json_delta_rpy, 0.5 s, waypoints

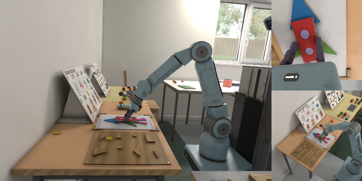R 550 -65 24, 51 1 -86, 2 -100 0, 55. Base. Camera 571 870 349, -7 -98 -19, -100 6 6

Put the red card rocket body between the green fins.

{"arm": {"position": {"x": 0.4, "y": 0.1, "z": -3.4}, "rotation": {"roll": 0.0, "pitch": 0.0, "yaw": 0.1}, "grip": 0.68}, "base": {"forward": 0.1, "left": 0.0, "turn_left": 0.0}}
